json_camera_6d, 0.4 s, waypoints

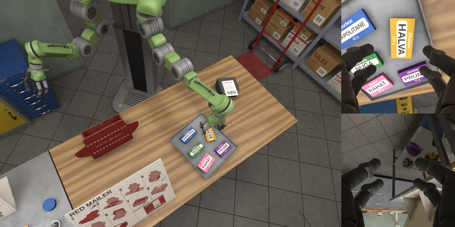R -758 -124 1194, -32 78 53, 85 49 -21, 49, tips 19 -33 147, 18 33 146, -18 33 147, -18 -33 146. L 222 79 1153, -4 46 88, 96 -22 16, 72, tips 18 44 146, 18 -44 147, -18 -44 147, -18 44 147. Base. Camera 2009, 4 -47 -88
{"right": {"position": [-0.758, -0.124, 1.194], "rotation": [0.427, -0.381, 0.820, 0.846, 0.489, -0.213], "gripper": 0.049, "thumb": [0.019, -0.033, 0.147], "index": [0.018, 0.033, 0.146], "middle": [-0.018, 0.033, 0.147], "ring": [-0.018, -0.033, 0.146]}, "left": {"position": [0.222, 0.079, 1.153], "rotation": [-0.268, -0.858, 0.438, 0.962, -0.219, 0.161], "gripper": 0.072, "thumb": [0.018, 0.044, 0.146], "index": [0.018, -0.044, 0.147], "middle": [-0.018, -0.044, 0.147], "ring": [-0.018, 0.044, 0.147]}, "base": [0.000, 0.000, 0.000]}

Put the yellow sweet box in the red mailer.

{"right": {"position": [-0.756, -0.124, 1.193], "rotation": [0.427, -0.381, 0.820, 0.846, 0.489, -0.213], "gripper": 0.049, "thumb": [0.019, -0.033, 0.147], "index": [0.018, 0.033, 0.146], "middle": [-0.018, 0.033, 0.147], "ring": [-0.018, -0.033, 0.146]}, "left": {"position": [0.225, 0.114, 1.238], "rotation": [-0.277, -0.857, 0.434, 0.960, -0.226, 0.167], "gripper": 0.072, "thumb": [0.018, 0.043, 0.146], "index": [0.018, -0.044, 0.147], "middle": [-0.018, -0.043, 0.147], "ring": [-0.018, 0.044, 0.147]}, "base": [0.000, 0.000, 0.000]}
